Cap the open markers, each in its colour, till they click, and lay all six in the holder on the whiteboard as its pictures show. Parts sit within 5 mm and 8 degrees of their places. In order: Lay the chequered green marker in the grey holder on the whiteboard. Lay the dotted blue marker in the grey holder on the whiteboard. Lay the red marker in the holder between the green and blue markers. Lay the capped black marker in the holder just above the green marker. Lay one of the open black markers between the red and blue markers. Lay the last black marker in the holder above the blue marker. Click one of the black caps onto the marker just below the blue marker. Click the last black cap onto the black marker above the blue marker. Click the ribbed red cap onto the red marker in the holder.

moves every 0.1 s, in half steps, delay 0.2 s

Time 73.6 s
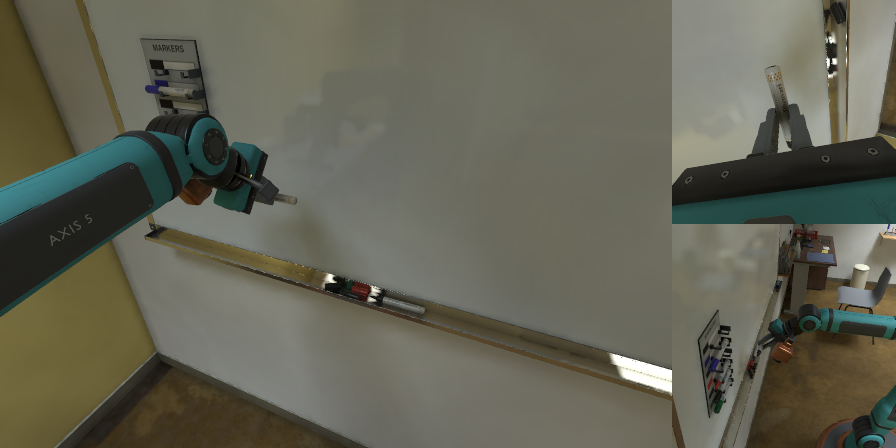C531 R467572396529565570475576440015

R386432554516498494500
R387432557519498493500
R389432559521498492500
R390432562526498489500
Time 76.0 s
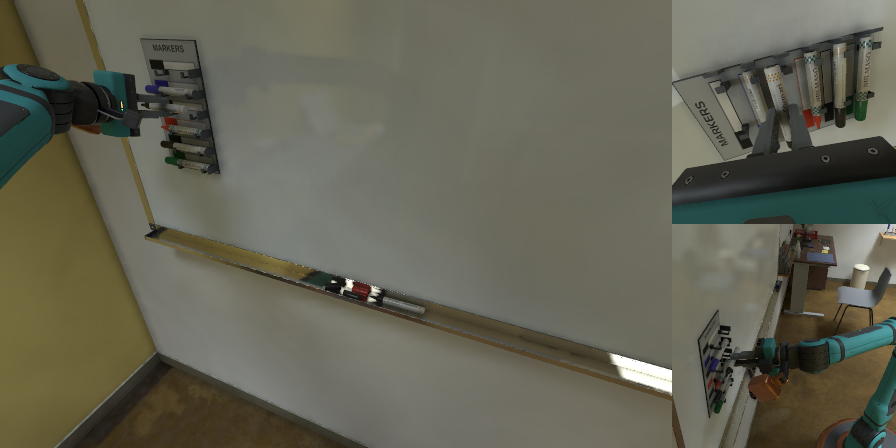C531 R408537431538522590492598479015

R520502539
R514510525
R505520510
R501516498
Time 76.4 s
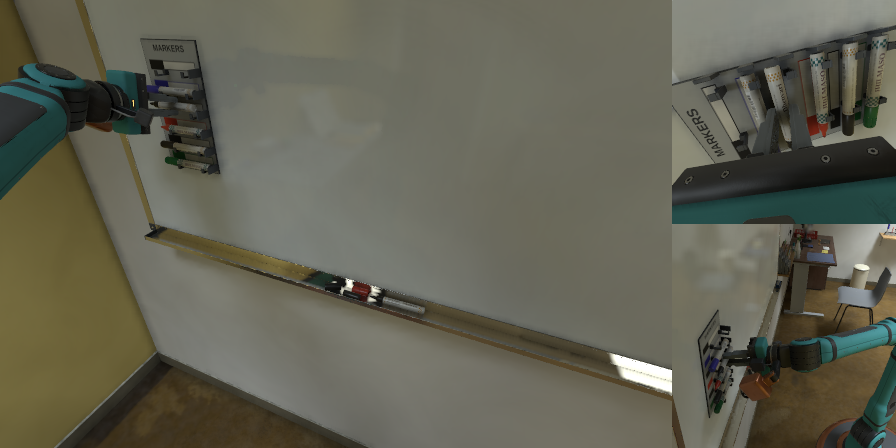C531 R411537437537522590491597479015

hold
hold
hold
R501496496500500500510
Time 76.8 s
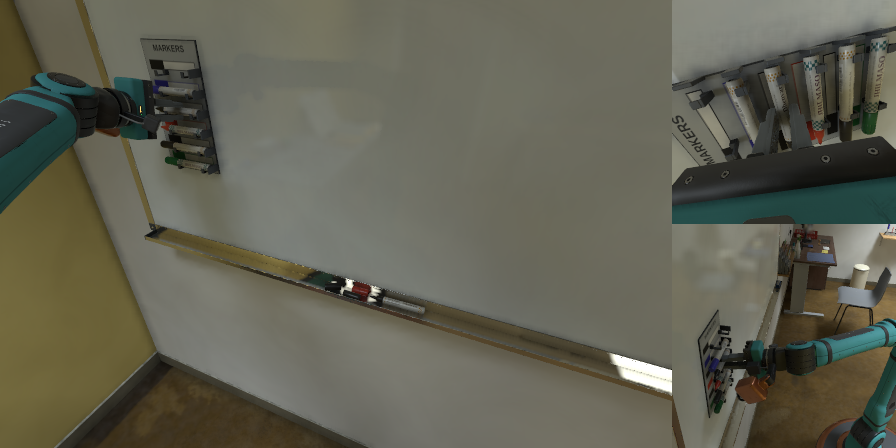C531 R412540438537522590492598479015

R501498496500500500508
hold
hold
R498496493
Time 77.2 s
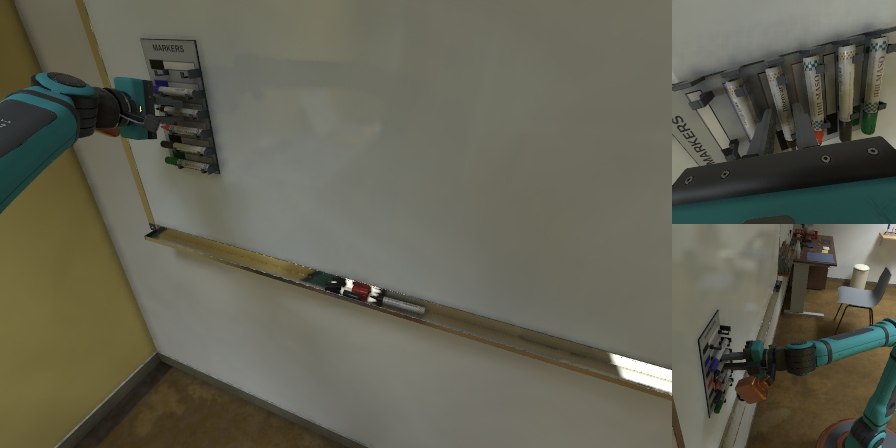C531 R412540438537522590492597479023

R491490474
R487488452498500501500
R498496429490500505500
R520514418481500509500
R548536422469500512500
